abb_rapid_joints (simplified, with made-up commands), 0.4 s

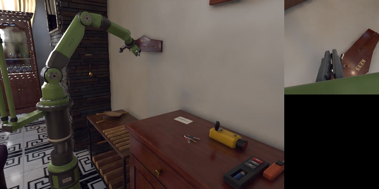R joints -54 30 80 46 35 -35, 293 556 1157, 10 82 -56, -69 47 56, 8. Camera 605 -741 1216, -20 94 -26, 98 20 1
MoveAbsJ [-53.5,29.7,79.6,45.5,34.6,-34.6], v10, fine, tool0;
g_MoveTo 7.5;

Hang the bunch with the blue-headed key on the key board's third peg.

MoveAbsJ [-59.3,34.7,67.9,29.1,33.2,-12.7], v200, fine, tool0;
g_MoveTo 0.4;
